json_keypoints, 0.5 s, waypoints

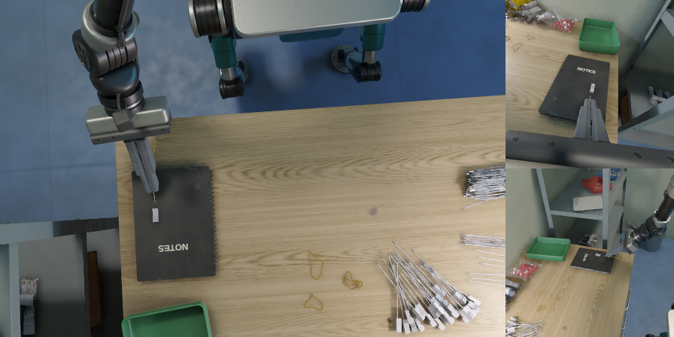R 569 -364 34, 71 3 -70, 3 -100 0, 0. Camera 637 -187 918, -8 1 -100, 12 99 0
{"arm": {"points": [483.4, -367.4, 118.6, 568.2, -354.1, 34.1, 568.9, -374.5, 34.1]}}

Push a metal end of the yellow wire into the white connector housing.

{"arm": {"points": [485.5, -357.9, 116.6, 571.4, -351.7, 32.1, 569.7, -375.7, 32.1]}}
